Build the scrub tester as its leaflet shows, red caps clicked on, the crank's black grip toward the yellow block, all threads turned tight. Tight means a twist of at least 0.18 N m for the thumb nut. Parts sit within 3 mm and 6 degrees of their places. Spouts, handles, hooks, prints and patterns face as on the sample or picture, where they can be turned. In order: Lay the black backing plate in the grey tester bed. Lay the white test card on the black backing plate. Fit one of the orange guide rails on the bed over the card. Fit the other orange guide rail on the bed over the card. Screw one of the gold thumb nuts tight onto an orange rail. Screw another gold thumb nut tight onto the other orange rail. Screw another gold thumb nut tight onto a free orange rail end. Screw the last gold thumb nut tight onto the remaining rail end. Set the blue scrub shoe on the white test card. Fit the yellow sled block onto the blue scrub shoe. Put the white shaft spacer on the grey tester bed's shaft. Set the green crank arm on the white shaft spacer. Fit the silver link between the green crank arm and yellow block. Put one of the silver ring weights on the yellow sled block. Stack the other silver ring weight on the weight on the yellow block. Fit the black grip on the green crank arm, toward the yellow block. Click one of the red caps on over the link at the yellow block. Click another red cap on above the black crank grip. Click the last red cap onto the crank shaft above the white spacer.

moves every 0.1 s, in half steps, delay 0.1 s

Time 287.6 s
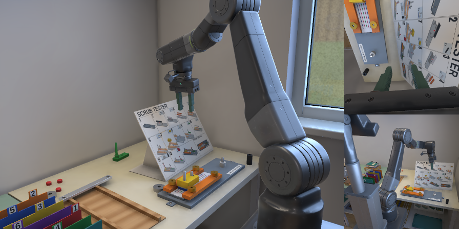C514 R512566546508599514418499557041e542477458

R408456527507498496500
R405462527506498497500
R404474528506498497500
R404490528506498497500
R405514527506498497500
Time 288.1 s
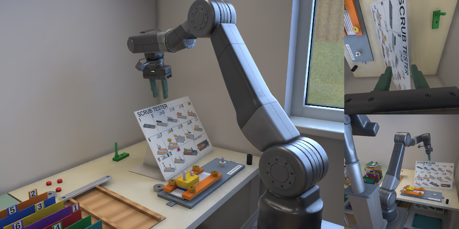C514 R486555554512597519417499555041e527486465

R409536522507498496500
R418558520507498496500
R426570517506496497500
R436578515507496499500
R443584511508498497500
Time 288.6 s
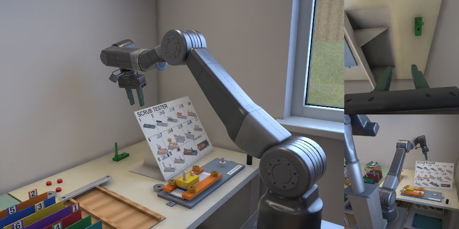C514 R462566561515596524415500553041e509506473

R446588508507498496500
R449590508506498497500
R456588507506498497500
R460584506506498497500
R467568504506498497500
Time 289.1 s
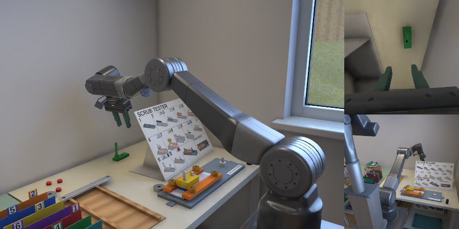C514 R447590564518594530414500552041e496525477

R477550503
R489524500
hold
hold
hold
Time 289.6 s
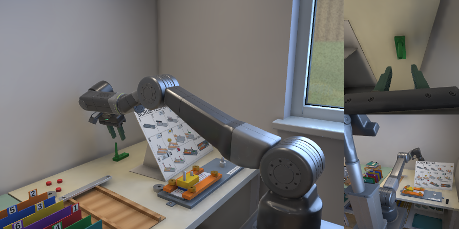C514 R442602565519593532414500551041e492536478

hold
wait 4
R501516499
R500536497
R500556497
R500564497
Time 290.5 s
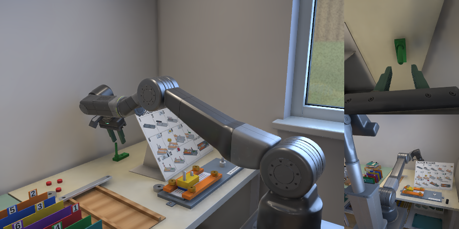C514 R442608565519593532414500551041e491538478

R503566497
R503560497
R501542499
R501528499
R501512499
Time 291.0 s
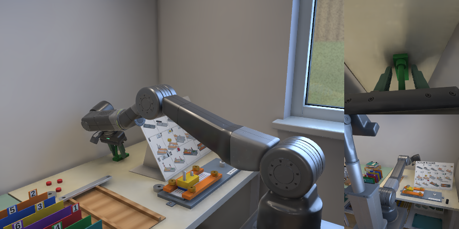C514 R442623564519593532414500551041e490544479

hold
hold
R501498499500500500460
hold
hold
hold
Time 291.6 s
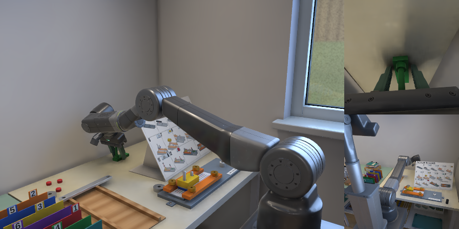C514 R442624565519593532414500551041e490546479

hold
hold
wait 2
R500480494
R500460486
R492448460
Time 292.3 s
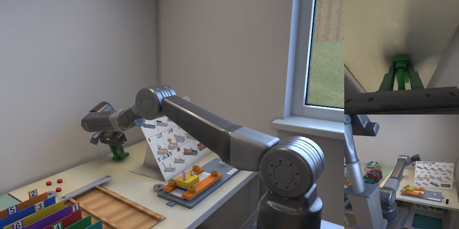C514 R441622564519593532414500551028e490545479

R485450434500502500500
R480458412
R479466402500502500500
R483472395
R493476394500502500500
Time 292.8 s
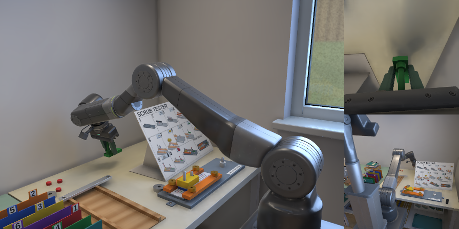C514 R437611543519593532415500552028e489527468

R514476395
R533476400499504499500
R550476408
R561480414
R574482421499502501500
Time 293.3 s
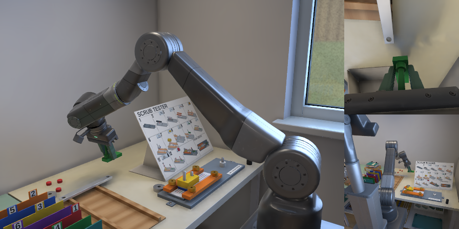C514 R444605516520593532416500554028e494506452

R581482428
R586482434499502499500
R589484439499504499500
R595488448
R600488459500502500500
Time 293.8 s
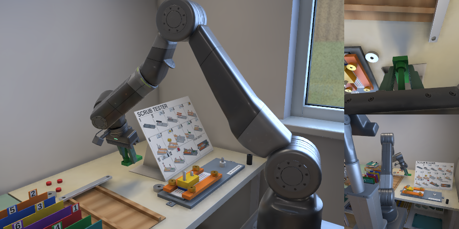C514 R466601498521593531417500556028e508487441

R603490473
R608492486499502499500
R607494503499504499500
R606496519
R603500533501502499500
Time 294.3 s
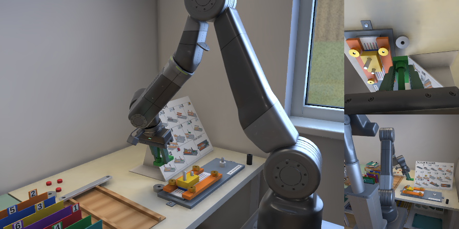C514 R495600494521593530418500557028e525476437

R598502544501502499500
R592504555
R588506562500502500500
R585506565
R583508567501502499500
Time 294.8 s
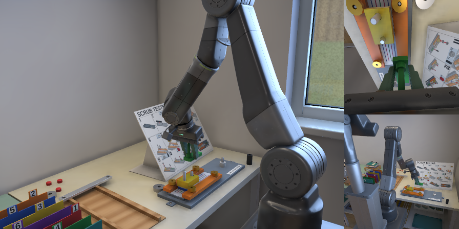C514 R520601508522593530419500558028e536473444

R583510569501504499500
R582512568
R578518564
R569522558503502500500
R549526544
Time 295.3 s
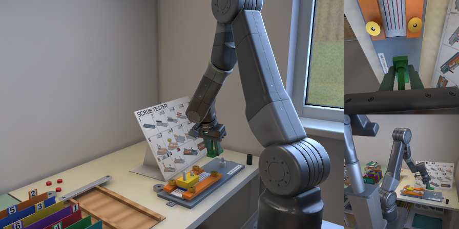C514 R543606526522593529420500560028e544476458

R531526528
R516516513
hold
hold
hold
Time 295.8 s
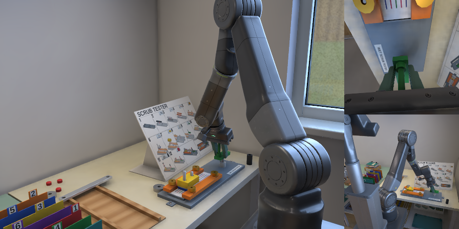C514 R549610532523593530421500561028e546479466

hold
hold
R499498499
hold
R499498499
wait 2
R500502497
R500506497
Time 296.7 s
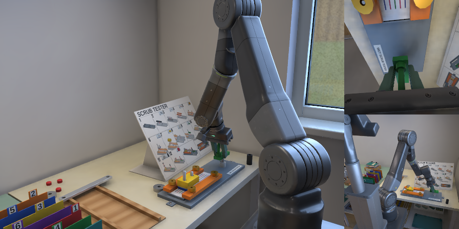C514 R548610532523593530421500561028e546480466

R500508497
R501508499
R501508499
R500512497
R500524497
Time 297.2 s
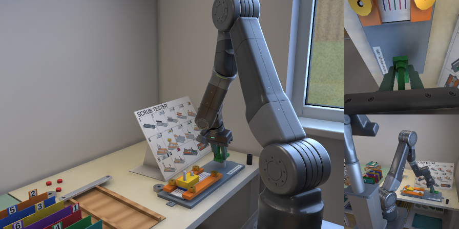C514 R548612532523593530420500561028e545481467

R501528499
R501512499
hold
hold
R501500499500500500510
R501500499500500500509
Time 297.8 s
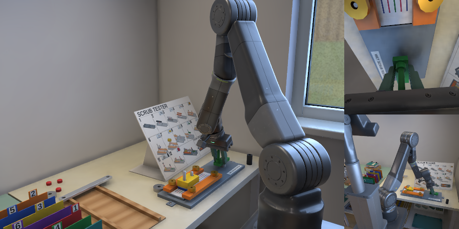C514 R548617532523593530420500561028e544483471

hold
hold
hold
R499500499
hold
hold
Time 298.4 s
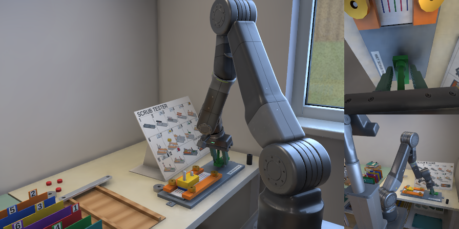C514 R548617532523593530421500561037e544483471

hold
R501474499
R501448499
R500424497
R499408496499500499497
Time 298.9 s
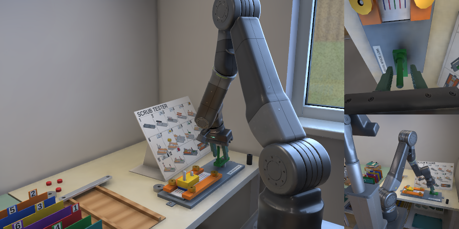C514 R548610532523593530420500561037e545480467

R497398494
R493396493497500503500
R482396490496500504500
R467400484494500503500
R445418476493500504500
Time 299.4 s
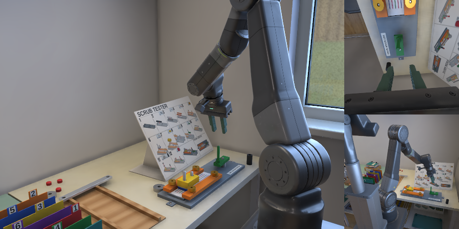C514 R545582530521594528420500560034e553470448

R425440467493500504500
R411472462493500504500
R404502457493500504500
R401522457493500504500
R404532457493500504500
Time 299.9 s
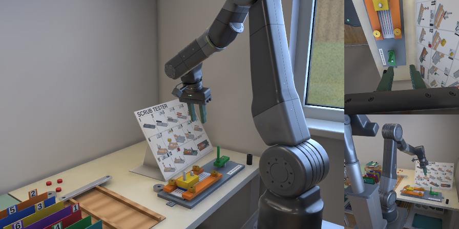C514 R523573520517596522420501560034e551468439

R405536459494500506500
R407536460494500506500
R405536459493500507500
R405536459493498507500
R407536460494498506500
